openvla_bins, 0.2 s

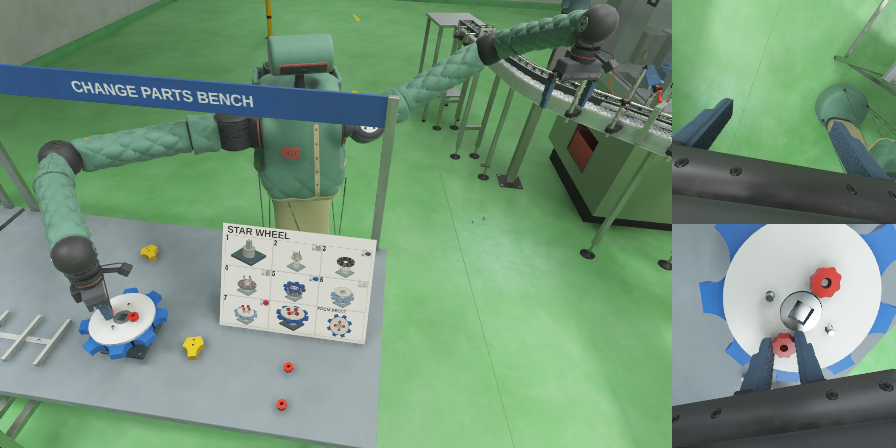R -598 227 1016, -3 75 66, 54 57 -62, 24. L 656 -350 1121, -3 75 66, -99 7 -12, 110. Base. Camera 970, 3 -75 -66

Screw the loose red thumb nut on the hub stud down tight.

128 128 128 124 192 183 0 128 128 128 128 128 128 255 128 128 128
